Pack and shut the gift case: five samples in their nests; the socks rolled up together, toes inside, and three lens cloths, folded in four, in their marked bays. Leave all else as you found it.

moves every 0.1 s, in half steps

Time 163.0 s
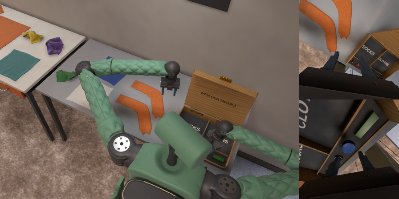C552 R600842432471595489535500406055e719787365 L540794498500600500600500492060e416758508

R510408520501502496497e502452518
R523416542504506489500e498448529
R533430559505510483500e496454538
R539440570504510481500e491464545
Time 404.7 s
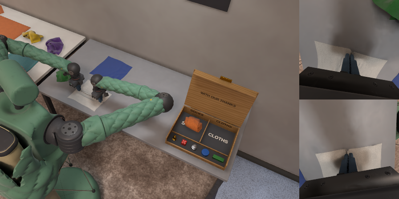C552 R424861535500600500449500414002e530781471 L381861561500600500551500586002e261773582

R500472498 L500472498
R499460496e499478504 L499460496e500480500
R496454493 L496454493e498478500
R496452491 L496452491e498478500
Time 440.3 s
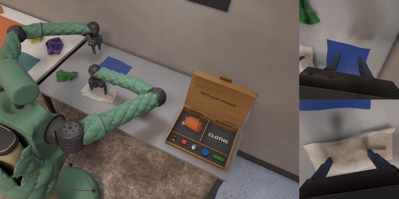C552 R418859556500600500593500463107e520786484 L409827632500600500553500585051e291757588

R500510498500500500500
R500510498
R500508498
R502506498
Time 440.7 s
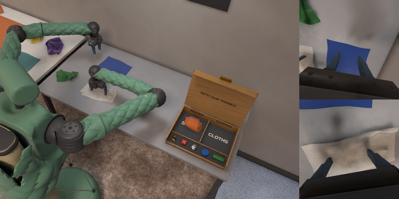C552 R418861556500600500593500463107e520787484 L409827632500600500553500585051e291757588

hold
hold
R500504498500500500493
hold
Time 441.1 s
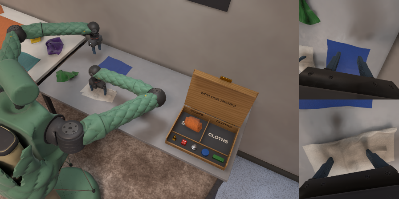C552 R418861556500600500593500463100e520787484 L409827632500600500553500585051e291757588

hold
hold
R502504498500500500493
hold
R502504498500500500493
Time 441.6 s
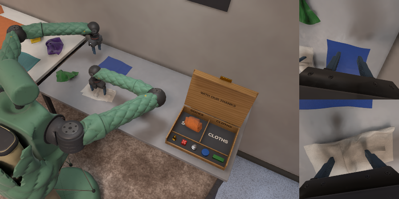C552 R418861557500600500593500463093e520787484 L409827632500600500553500585051e291758588

hold
R499504496500500500493
hold
R499504496500500500494
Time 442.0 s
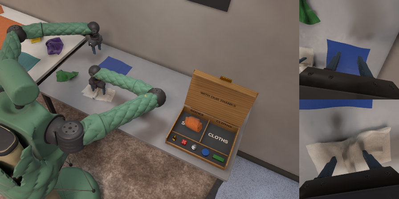C552 R418861557500600500593500463080e520787484 L409827632500600500553500585051e291757588

hold
R502504498500500500493
hold
R501504496500500500493
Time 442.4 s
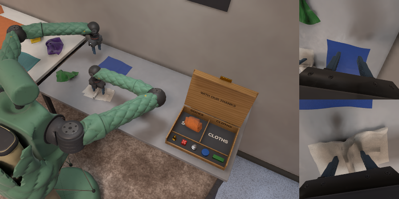C552 R418861557500600500593500463067e520787484 L409827632500600500553500585051e291757588

hold
R499504496500500500494
hold
hold
hold
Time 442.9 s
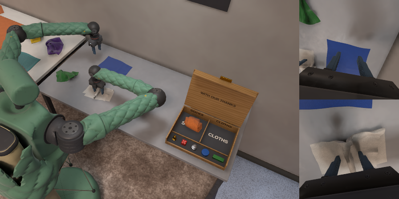C552 R418861556500600500593500463055e520787484 L409827632500600500553500585051e291757588

R502504498498500500493
hold
hold
hold
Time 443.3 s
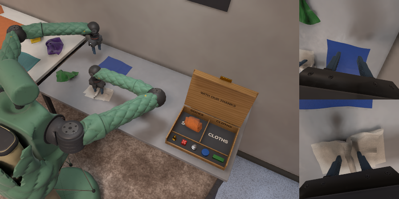C552 R418861557500600500593500463048e520787484 L409827632500600500553500585051e291757588

R499504496500500500493
hold
hold
hold
R502504498500500500493
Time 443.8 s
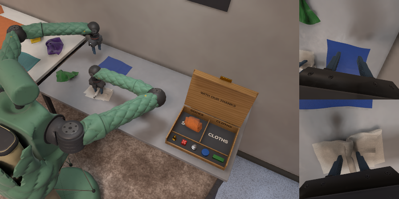C552 R418861556500600500593500463041e520787484 L409827632500600500553500585051e291757588

hold
hold
hold
R500504498500500500493
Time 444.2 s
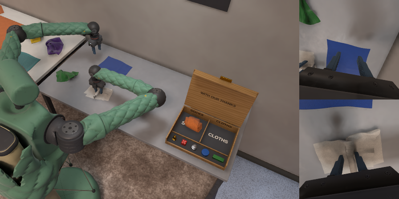C552 R418861557500600500593500463028e520787484 L409827632500600500553500585051e291757588

hold
hold
hold
R501504496500500500492
hold
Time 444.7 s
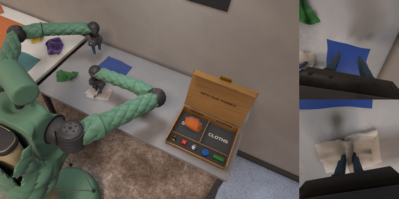C552 R418861556500600500593500463020e520787484 L409827632500600500553500585051e291757588

hold
hold
R499504496500500500493
hold
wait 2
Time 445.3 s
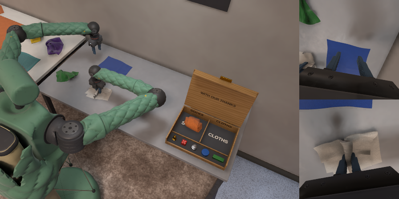C552 R418861556500600500593500463013e520787484 L409827632500600500553500585051e291757588

R500504498500500500493
R500504498500500500493
hold
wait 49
R501496496
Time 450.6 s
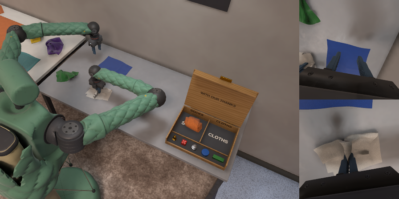C552 R418861557500600500593500463004e520787484 L409827632500600500553500585051e291757588

R501488496
R500474498500500500495
R500462498
R500454498
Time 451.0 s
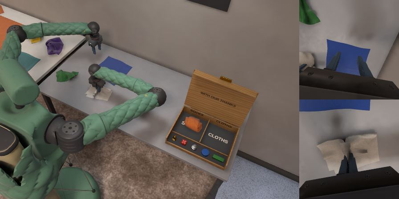C552 R418857557500600500593500463002e520785484 L409827632500600500553500585051e291757588

R499452496
R500452498
R500450498
R500450498
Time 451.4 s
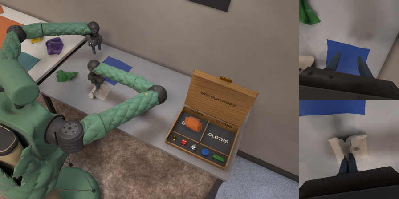C552 R418847556500600500593500463002e521781484 L409827632500600500553500585051e291757588

R502450498
R500452498
R500456498
R500474498
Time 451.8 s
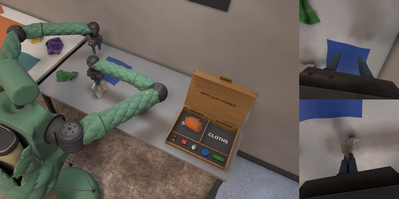C552 R418838556500600500593500463002e521776484 L409827632500600500553500585051e291757588

hold
hold
hold
hold
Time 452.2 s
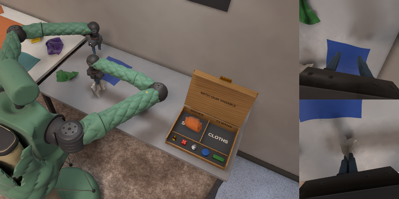C552 R418837556500600500593500463002e521775484 L409827632500600500553500585051e291757588

hold
hold
hold
hold
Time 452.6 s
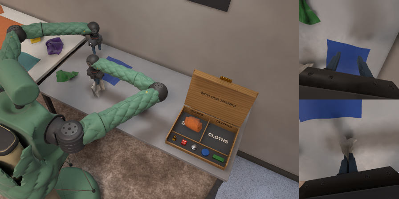C552 R418837556500600500593500463002e521775484 L409827632500600500553500585051e291757588

hold
hold
hold
hold
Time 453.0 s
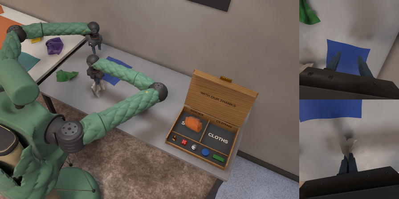C552 R418837556500600500593500463002e521775484 L409827632500600500553500585051e291757588

hold
hold
hold
hold
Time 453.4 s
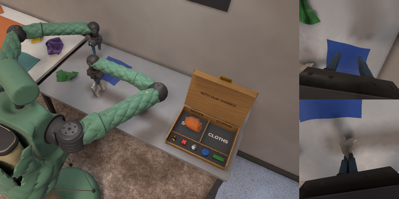C552 R418837556500600500593500463002e521775484 L409827632500600500553500585051e291757588

hold
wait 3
R512492491500504500500
R525486483500508500500
R543476473500510502500e527490462
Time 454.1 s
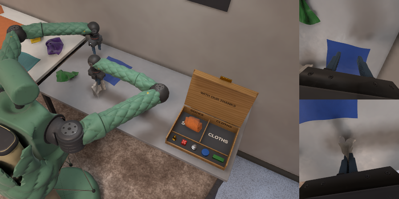C552 R421836555500600500592500461002e523775482 L409827632500600500553500585051e291757588

R558470466500514500500 Le519504502
R569466459500518500500
R575464456500518500500
R575466456500518500500
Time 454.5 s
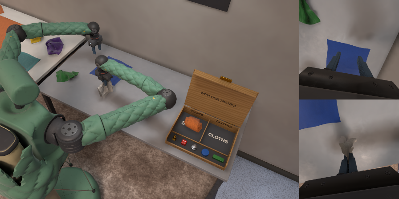C552 R436829546500600500586500449002e532771468 L409827632500600500553500585051e291757588

R575464458500520500500
R573466456498520500500
R573464456498518500500
R577464458500518498500
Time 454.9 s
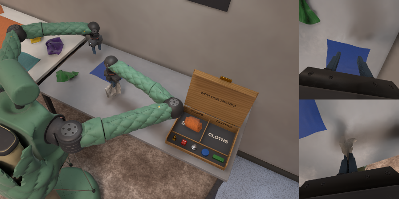C552 R452822538499600500578500438002e540768451 L409827632500600500553500585051e291757588

R577468456500520498500e528488419
R575474456500520500500e524492419
R577476456502520500500e521494416 Le519506502
R579484455504520499500e517500415
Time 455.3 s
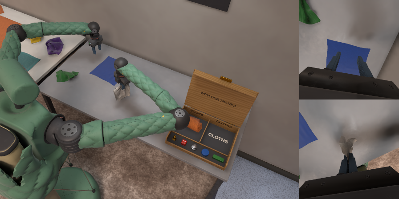C552 R468817528500600501569501427002e546766431 L410827632500600500553500585051e291756588

R577488458506522499500e516506411
R577490458506522499500e512502412
R579494457506522499500
R581494457506522499500
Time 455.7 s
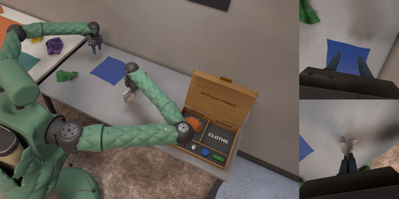C552 R485816520500600506557504418002e549766410 L410827632500600500553500585051e291756588

R579494457506522499500
R579494457506522499500
R577494458506520499500
R579494457506520499500
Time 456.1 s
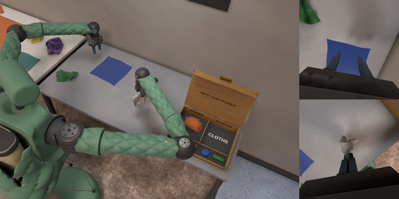C552 R502816511502600510543508410002e548767391 L410827632500600500553500585051e291756588

R581494457508522498500
R579496457508522498500
R577496456506522499500
R579494457506522501500
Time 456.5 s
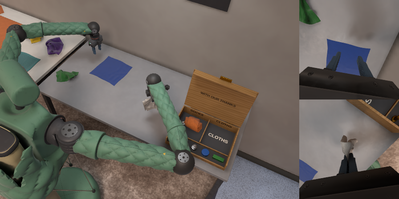C552 R519816502504599514529512405002e546768373 L410827632500600500553500585051e291756588

R579494457506520501500
R579494457506520499500
R579494457506522499500
R577494458506522499500
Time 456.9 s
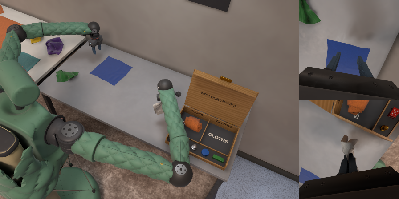C552 R537815493506598518514517402002e542768359 L410827632500600500553500585051e291756588

R579494455506522499500
R581494455508522498500
R579494457506522499500
R583496458506522499500
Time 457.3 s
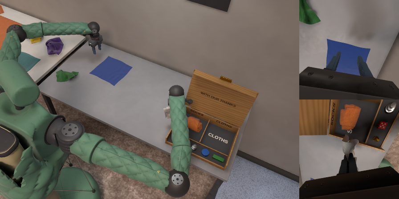C552 R554815484509597521499521402002e537767347 L410827632500600500553500585051e291757588

R582498463506520499500
R583500467508518498500e492506483 Le515508503
R584504470510518500500e494508489
R585506476510516500500e497504495
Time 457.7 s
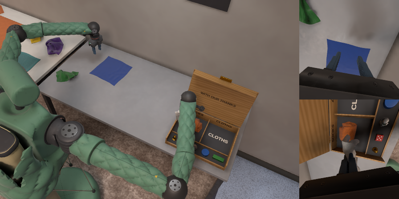C552 R572816478512596525486527405002e534768341 L410827632500600500553500585051e291757588

R587510478510514500500e502500500
R588510482510514498500e503502505
R588512482510514498500
R584512483510514500500
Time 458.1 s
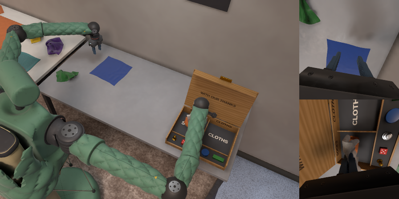C552 R588819474515594530478532408002e533768339 L410827632500600500553500585051e291757588

R587510484512514500500
R589510484512514500500
R587512484510514500500
R586512482510514498500
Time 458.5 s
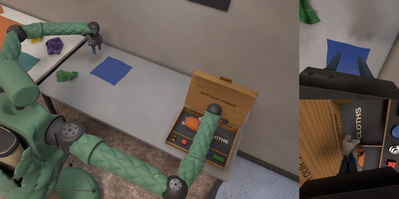C552 R609822471517592536468540414002e534768341 L410827632500600500553500585051e291757588

R584510483510514498500
R580510483510512500500
R574508485510512500500
R555504489508508498500
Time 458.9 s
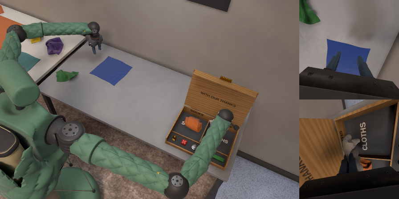C552 R626825467520589541461546420002e536768344 L410827632500600500553500585051e291757588

R537502492504506499500
R517498494502504500500
R504496497
hold
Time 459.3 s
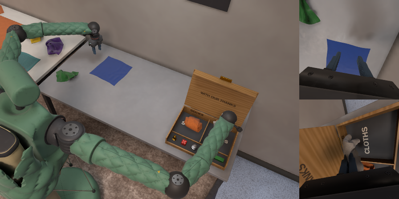C552 R630826467521588542459547422002e536768346 L410827632500600500553500585051e291757588

hold
hold
hold
R496494501
R494494501
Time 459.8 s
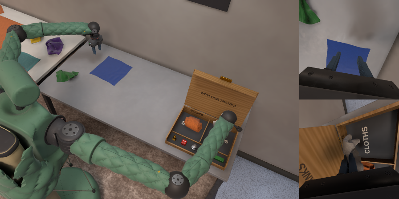C552 R630826467521588542459547422002e537768346 L410827632500600500553500585051e291757588

hold
hold
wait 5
R498500502
R502504508
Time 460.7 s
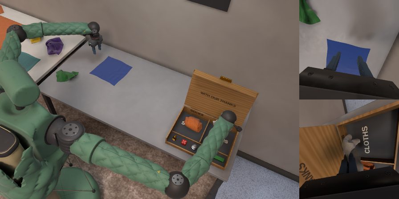C552 R630826467521588542459547422002e537768346 L410827632500600500553500585051e291757588

R505512513502500498500
R506516517
R508520519502500500500
R508522521502500500500
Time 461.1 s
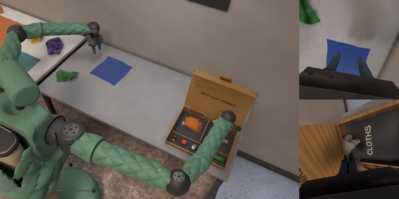C552 R631830471522588542459548422002e538769350 L410827632500600500553500585051e291757588

R508524521504500497500
R506524519
R507524515
R504524509504500499500
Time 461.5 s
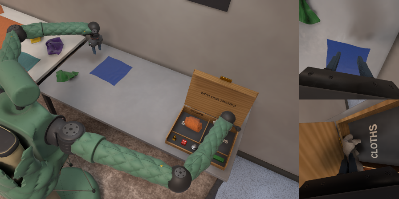C552 R634836475523587544460549423002e540770354 L410827632500600500553500585051e291757588

R495524497505500497500
R488522482
R485518475504500497500
R486516472506500499500
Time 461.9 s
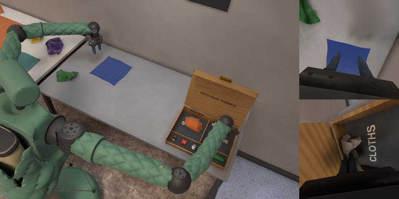C552 R633841473524586546461552424002e539769351 L410827632500600500553500585051e291757588

R485518475
R485520475504500499500
R487518474504500497500
R484518473504500497500
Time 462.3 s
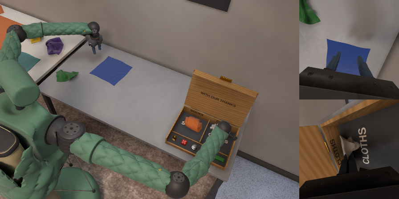C552 R630847467525584549462555426002e536769346 L410827632500600500553500585051e291757588

R483516475504500497500e496508491 Le515506503
R484516473504502497500
R485516475506500499500
R487518474504500499500
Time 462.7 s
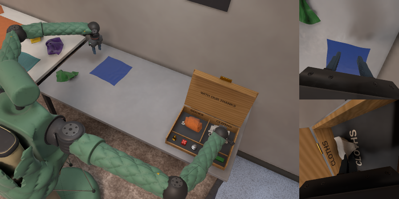C552 R627851462527582551462557427002e534769340 L410827632500600500553500585051e291757588

R487516476504500499500
R488514480504500497500
R489508484
R491506486
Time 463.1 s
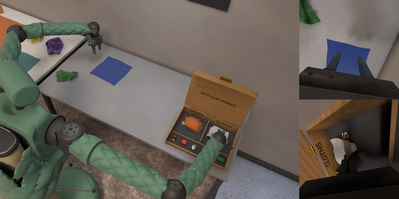C552 R625855458527580553463559429002e532768337 L410827632500600500553500585051e291757588

R494504489502500500500
R494502493
R495500495
hold
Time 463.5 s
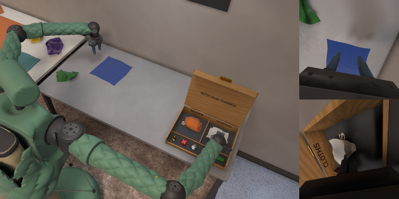C552 R624856456527580553463560429002e531768336 L410827632500600500553500585051e291757588

hold
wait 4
R498492500500500500512
R498490498500500500521
R498490498
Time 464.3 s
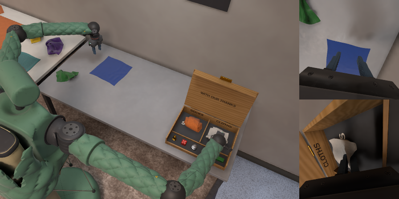C552 R624856456527580553463560429019e531768336 L410827632500600500553500585051e291757588

R495490497
R493488493
R491488486
R487486478
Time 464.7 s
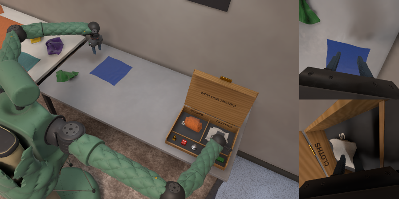C552 R624854455527580553463560429023e530768334 L410827632500600500553500585051e291757588

R482482473
R481474465
R478466464
R480454461e482500471
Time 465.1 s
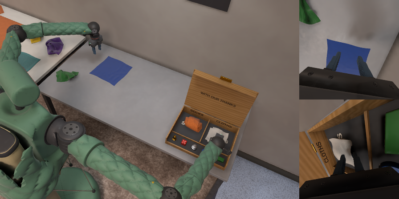C552 R620850448528580553463560429023e526766327 L410827632500600500553500585051e291757588

R481450467e483502475
R487464478
hold
hold
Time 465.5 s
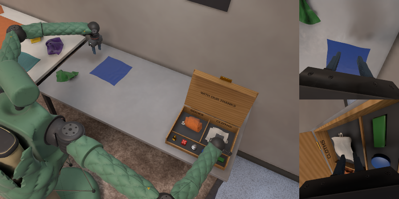C552 R618843444527580553463560429023e522766322 L409827632500600500553500585051e291757588

hold
hold
hold
hold
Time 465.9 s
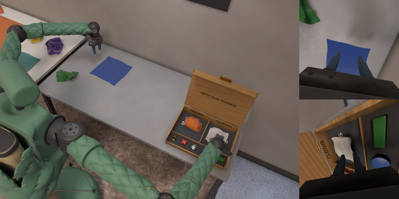C552 R618844444527580553463560429023e522766322 L410827632500600500553500585051e291757588

R498494498
R498494498
hold
hold
R490482500496500501500 L498498498
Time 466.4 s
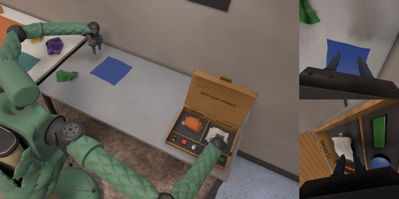C552 R618844444527580553463560429023e522766322 L410827632500600500553500585051e291757588

R482466502493500504504 L498500498
R470446504487500507500 L498504498
R459432508483500508505 L498506498500500500504
R446428517480500510500 L500506498
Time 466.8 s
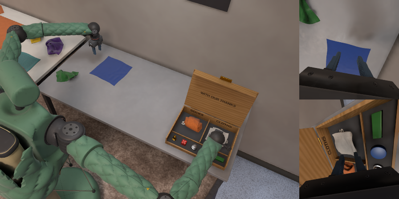C552 R613834445524585546461552424030e522764321 L410828632500600500553500585051e291758588

R434432526478500513500e517500523 L500506498
R424448536482500510500e520506527 L500504498
R418464546485500507503 L500502498
R416482548489500506500 L498500498
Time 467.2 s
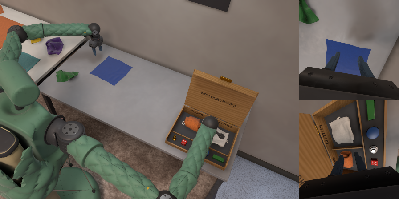C552 R598824452518592535457539418033e523764324 L410829632500600500553500585055e292758588

R413490553489500506500 L498500498
R413494553491500506500 L498500498
R413494553491500506503 L500500498
R413494553491498506500e530510545 L498500498
